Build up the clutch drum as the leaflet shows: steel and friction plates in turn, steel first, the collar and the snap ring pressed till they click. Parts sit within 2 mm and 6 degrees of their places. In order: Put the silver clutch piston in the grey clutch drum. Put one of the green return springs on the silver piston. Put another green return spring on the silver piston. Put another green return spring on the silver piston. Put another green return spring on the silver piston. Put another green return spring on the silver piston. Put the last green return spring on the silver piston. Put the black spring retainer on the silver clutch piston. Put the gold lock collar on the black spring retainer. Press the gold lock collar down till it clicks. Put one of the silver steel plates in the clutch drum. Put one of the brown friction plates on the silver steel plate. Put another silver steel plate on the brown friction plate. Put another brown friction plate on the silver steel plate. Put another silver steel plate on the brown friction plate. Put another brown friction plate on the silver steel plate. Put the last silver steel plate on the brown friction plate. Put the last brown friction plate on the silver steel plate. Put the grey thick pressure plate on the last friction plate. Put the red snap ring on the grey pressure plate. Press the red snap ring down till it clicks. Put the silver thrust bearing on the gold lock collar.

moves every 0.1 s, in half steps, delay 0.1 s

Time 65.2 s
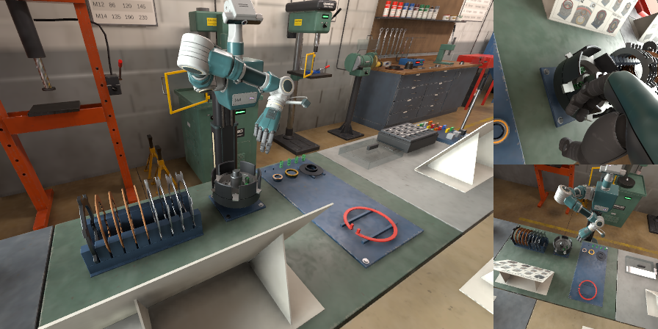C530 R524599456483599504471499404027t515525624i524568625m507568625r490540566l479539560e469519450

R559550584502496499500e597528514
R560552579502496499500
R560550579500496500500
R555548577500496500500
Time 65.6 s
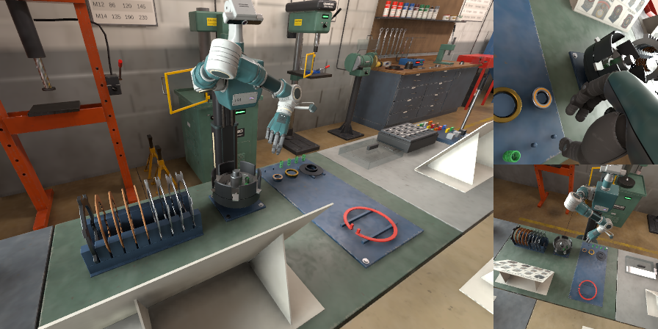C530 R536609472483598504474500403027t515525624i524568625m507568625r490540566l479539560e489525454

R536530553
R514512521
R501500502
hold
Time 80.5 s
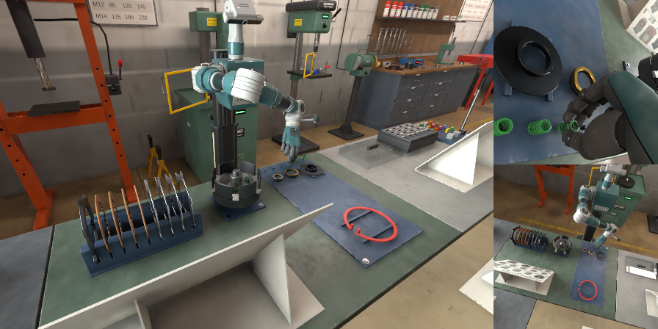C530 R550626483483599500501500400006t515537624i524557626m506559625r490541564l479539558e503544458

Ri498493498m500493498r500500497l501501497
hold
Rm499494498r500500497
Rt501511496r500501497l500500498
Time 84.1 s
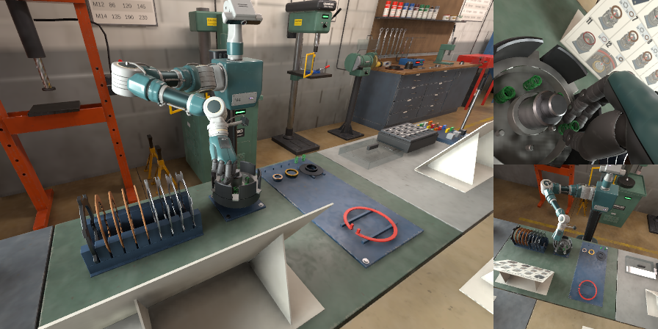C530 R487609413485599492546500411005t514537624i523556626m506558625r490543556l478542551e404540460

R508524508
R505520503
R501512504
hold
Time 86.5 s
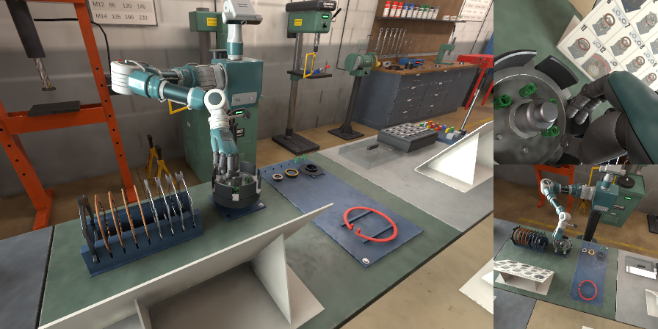C530 R487597414485598492546500411020t515530624i523565625m507565625r490540566l478539560e403538461

R501470502
hold
hold
R536500534500512500500t500497500i500502500m500503500
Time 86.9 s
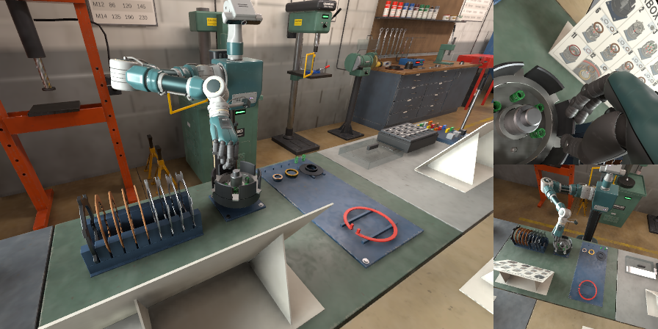C530 R487593414485598492546500411020t515530624i523565625m507565625r490540566l478539560e403537462

R571498566500526500500t500496500i500504500m500504500e572462459
R592498585500532500500e602452449
R592498584500532500500e612456452
R586500583500532500500e626464459
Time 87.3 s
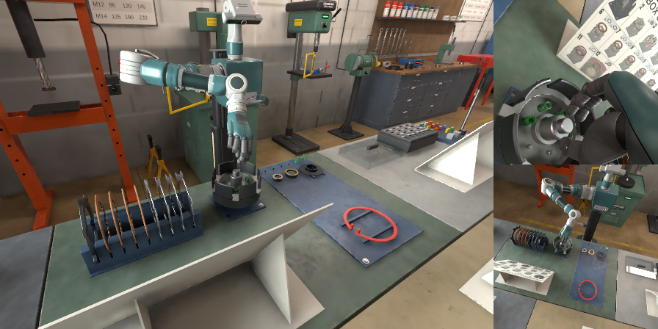C530 R505593430484599495525500403027t514526624i523568625m507569625r490540566l478539560e422529452

R584500584500532500500e630468466
R584506584500528500500e634478475
R584512584500526500500e637488485
R581520582502524499500e635498494
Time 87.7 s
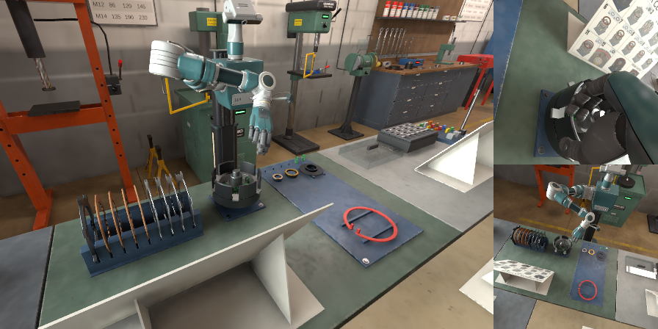C530 R521595447483598499505499400028t514526624i523569625m507569625r490540566l478539560e449523447

R579524583502522499500
R577528583500520500500e632500515
R578534585500518500500e634496529
R575536584500516500500e625504536
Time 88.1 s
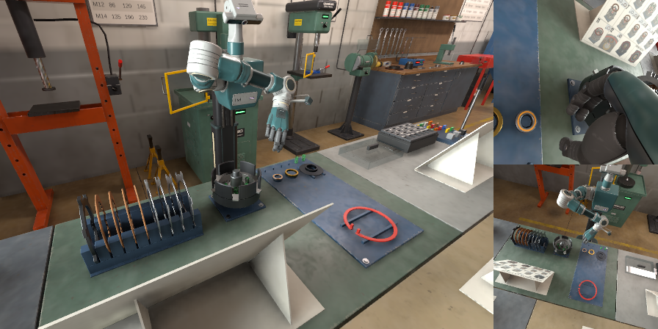C530 R535600461483598501493500400028t514526624i523569625m507569625r490540566l478539560e477523450

R575538584502514499500
R573536582502516499500
R573538582500516500500e603560539
R575538584500516500500e594590537
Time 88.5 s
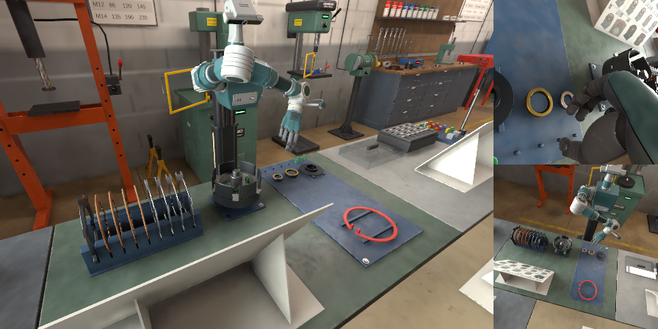C530 R550608478483598503482500402028t514526624i523569625m507569625r490540566l478539560e500530458

R570538579500514500500e580602537
R542524551e548570527
R514508521499504498500e517532510
hold
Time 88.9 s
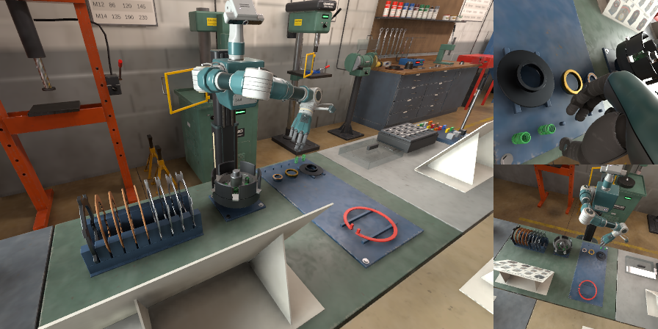C530 R560613489483598504475500403028t514526624i523569625m507569625r490540566l478539560e511544464

hold
hold
hold
R500524500e499526498
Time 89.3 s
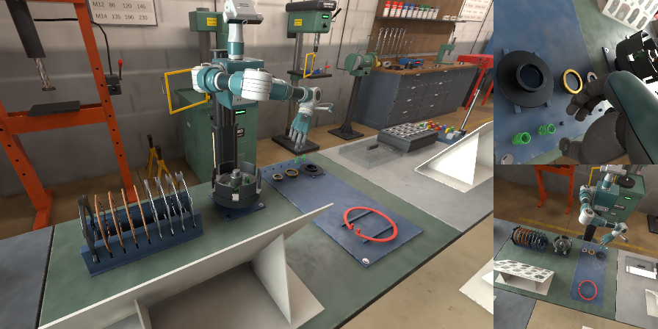C530 R560613489483599504475500403028t514526624i523569625m507569625r490540566l478539560e511545463

R498546499e498554494
R497556497e495570495
R498546499e496564499
R496540501e496554501
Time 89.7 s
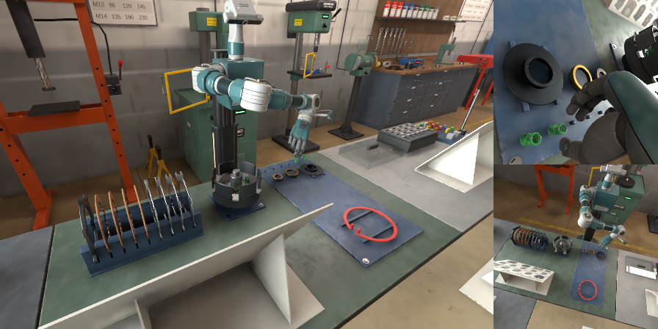C530 R560623488483599505475500403028t514526624i523569625m507569625r490540566l478539560e510556463

R499528502e496538501
R498514501
hold
R501500502
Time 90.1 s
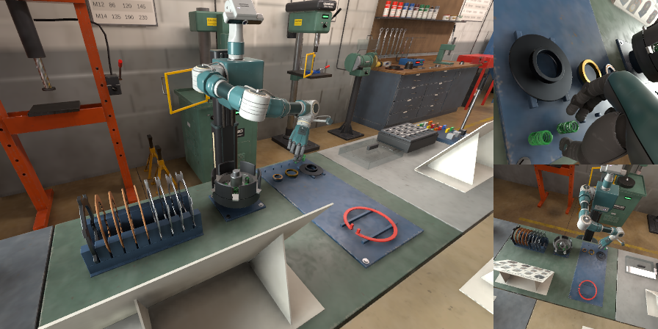C530 R559626488484599505475500403028t514526624i523569625m507569625r490540566l478539560e509561463

R501500502
Rt501504500i500498500m500497500
Rt501506500i500495500m500495500
Rt500506500
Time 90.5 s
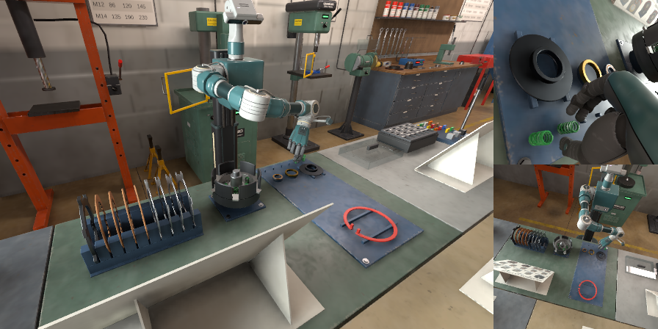C530 R560626488484599505475500403020t515530624i523566625m507565625r490540566l478539560e509561463

Rt500505500i500495500m500495500
Rt500504500i500495500m500495500
Rt500504500i500495500m500495500
Rt500504500i500495500m500495500
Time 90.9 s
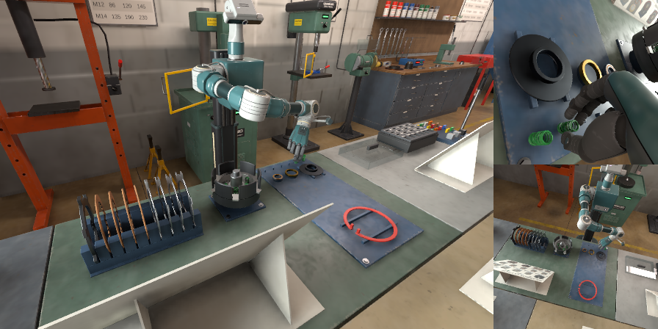C530 R560626488484599505475500403010t515534625i523560625m507560625r490540566l478539560e509561463

Ri500495500m500495500
Rt500502499i500499499m500499499
Rt501507498i500498499m499498499r500501499l500500499
Rt501512496i499497498m499497497r500500497l501500497
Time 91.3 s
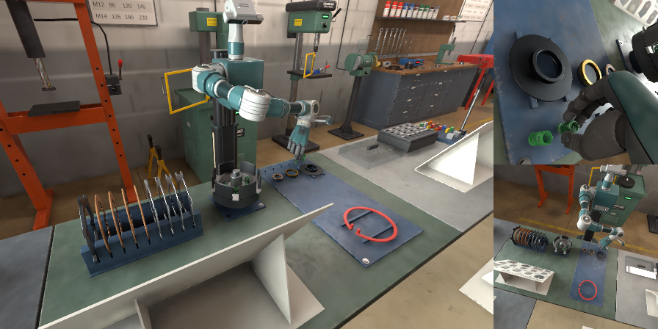C530 R560626488484599505475500403009t515534625i524559625m507559625r490540566l478539560e509561463

Rt501513496i499495499m499495498
Rt501511496i499494498r500500497
Ri499493498r500500497l501500497
hold
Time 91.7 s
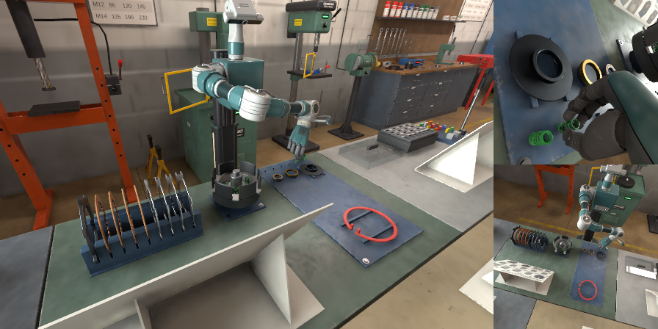C530 R560626488484599505475500403005t515537624i524559625m506557625r491540562l479539556e509561463

Rr500500497
Rr500500497l500500498
hold
Rr499501497l500501498
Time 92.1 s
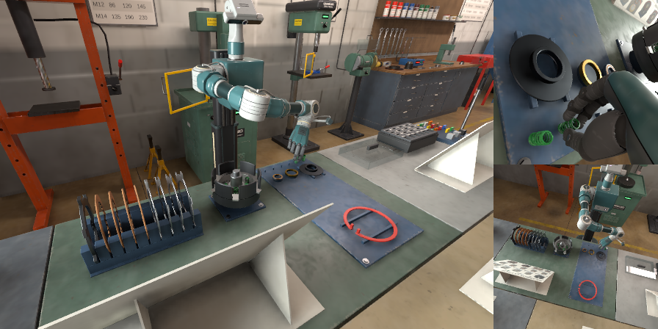C530 R560626488484599505475500403005t515537624i524559625m506557625r491540558l479539553e509561463

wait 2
Rr500501499l500501499
R498500501
hold
Ri498493497r500501499l500501499
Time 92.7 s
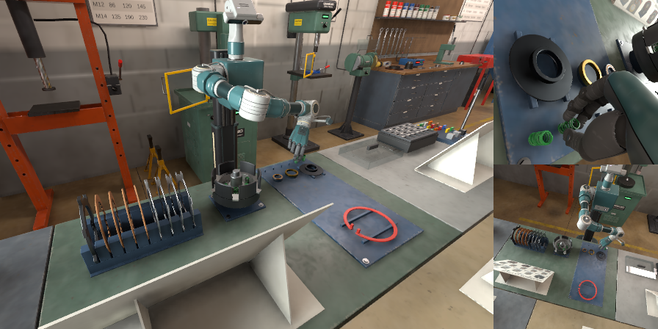C530 R560626488484599505475500403005t515537624i524558625m506557625r490541557l479541551e509561463

R499500502
hold
R498488501r499502499
R496466501t502506499i499495499m501497499
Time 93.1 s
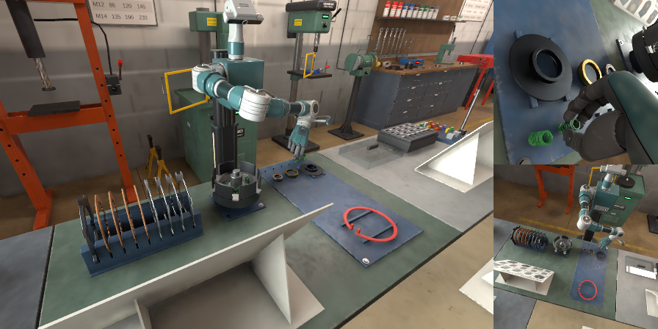C530 R559626488484599505475500403005t514537624i524558625m506557625r490542556l478542551e509561462

R484452486r500501500e485456483
R464452464501504502500e465450470
R446454442501506502500t502508498
R434454430500508500500
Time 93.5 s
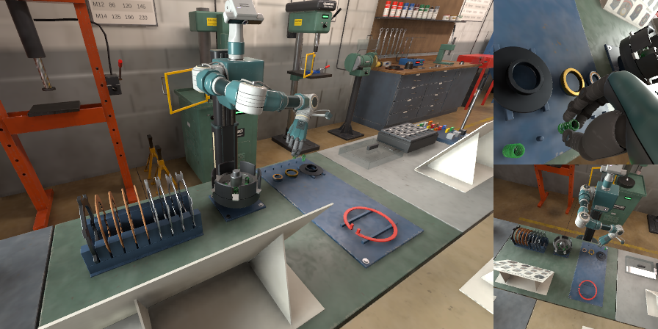C530 R552615479483598505472500404006t515536624i524558625m507557625r490543556l478542551e502552457

R429454427500508500500e428374469
R429452425500508500500t502509497i498494498e430346485
R431448425498510501500t502510496m499496498e421378490
R429452427500510500500e412422488
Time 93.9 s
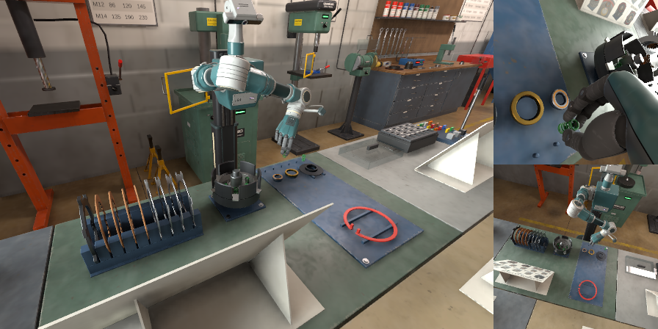C530 R539607465484599506467500406006t515537624i524558625m506557625r490543556l478542551e487529451

R430452423500508500500e411440490
R428452424500508500500t502510497i499493497e407456491
R427456426501508502500e404476490
R424460429501510502500
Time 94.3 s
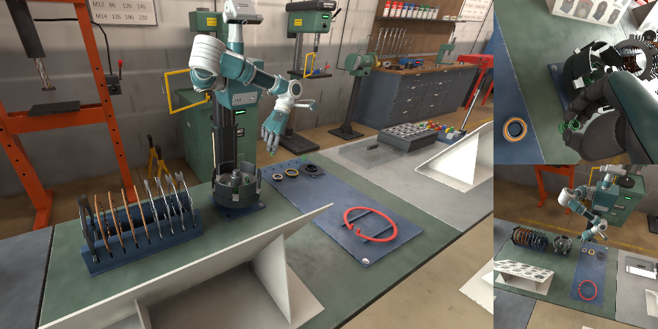C530 R524598449485599507462501408005t515537624i524558625m506557625r490543556l478542551e467519449

R420468432499510502500
R417476435498510501500t502508498i498495498m501497499
R414482440498510501500t502509498i498494498
R409490443500510500500t502510497
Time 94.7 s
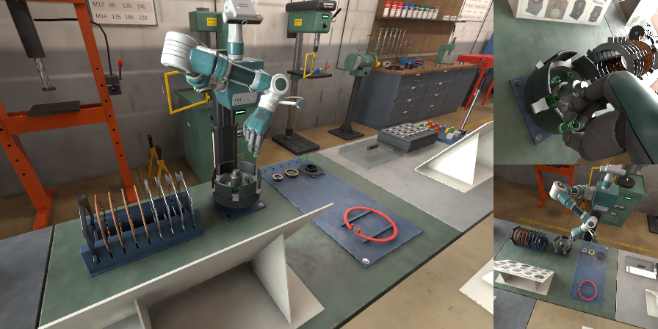C530 R507593435485598508455501411006t515536624i523558625m506557625r490543556l478542551e447519449

R410498447498510501500e410512511
R415506452498510501500e421516512
R432520462499510502500e442526507
R454540475e465534499
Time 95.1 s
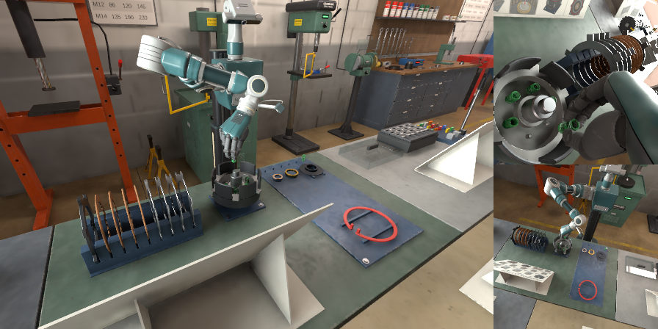C530 R489595424485598509448500414006t515537624i523558625m507557625r490543556l478542551e431522451

R476560488
R493570496
R499560502
R501532504
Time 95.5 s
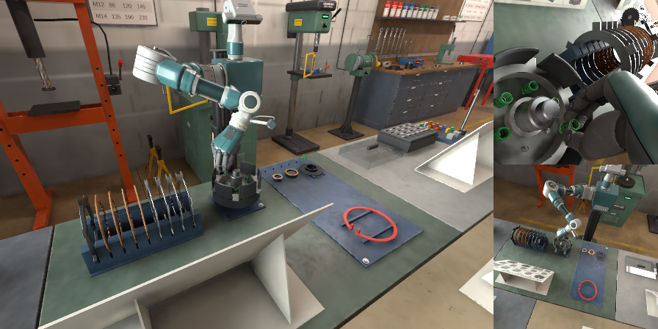C530 R487607423485598509448500414006t515537624i523558625m507557625r490543556l478542551e430529449

hold
hold
hold
hold
R502498501500502500500
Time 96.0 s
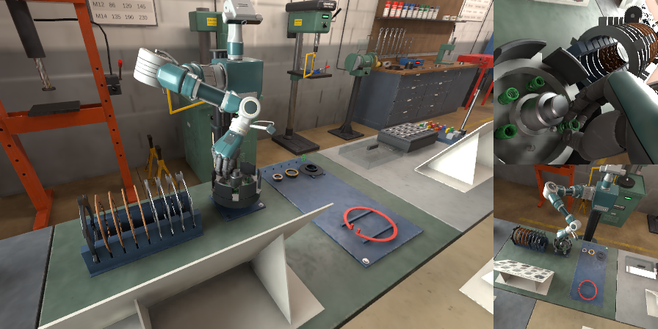C530 R487608423485598509448500414006t515537624i523558625m507557625r490543556l478542551e430530449

hold
R503498503
hold
hold
